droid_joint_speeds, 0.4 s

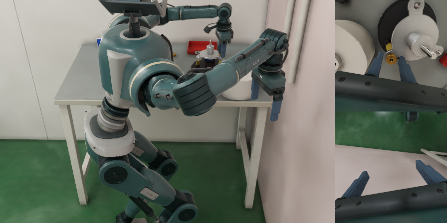R joints 3 117 16 114 123 -95 29, 331 -374 315, 0 0 -100, 0 100 0, 110. L joints 78 54 -74 84 82 -96 20, 515 341 125, 0 1 -100, 17 99 1, 36. Torso joints 303. Base. Camera -214 -1224 977, 23 79 -57, 96 -29 -2

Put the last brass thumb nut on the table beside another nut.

[0.00, 0.02, 0.02, -0.02, 0.02, -0.02, -0.01, 0.00, 0.11, 0.02, -0.13, 0.01, 0.07, 0.04, -2.06, 0.67, -0.011, 0.000, 0.000, 0.000]
